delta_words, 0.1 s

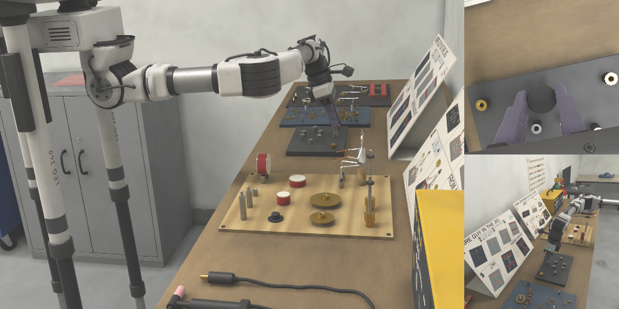R 263 463 1480, 29 95 -7, -24 0 -97, 31. Base. Camera 521, -3 34 94, 100 8 0

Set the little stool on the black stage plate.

R down 5 tipaway 0 close 30
